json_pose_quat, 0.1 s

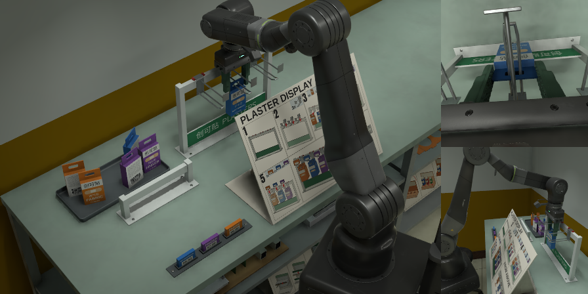R 540 -239 188, 0 0 -100, 36 93 0, 55. Base. Camera -204 1121 1363, 37 -64 -67, -87 -49 -2
{"arm": {"position": [0.540, -0.239, 0.188], "rotation": [0.001, 0.185, 0.983, -0.001], "gripper": 0.055}, "base": [0.000, 0.000, 0.000]}

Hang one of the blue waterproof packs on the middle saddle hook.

{"arm": {"position": [0.543, -0.240, 0.186], "rotation": [0.002, 0.185, 0.983, -0.001], "gripper": 0.048}}
